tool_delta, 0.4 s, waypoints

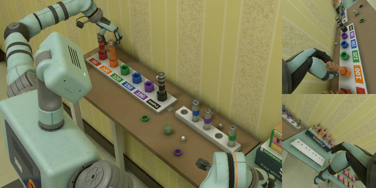R 206 907 633, 0 100 0, 82 0 57, 81, tips 13 -10 103, 18 89 104, 3 90 105. L -176 1113 1527, -1 100 -1, -99 -1 14, 30, tips 12 -17 104, 20 -59 105, 5 -60 106. Base. Camera 1237, -3 67 74, 100 5 0

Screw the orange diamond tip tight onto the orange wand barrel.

R499500501 L500499500501500403501t500500500i500501500m500499500 B500500500
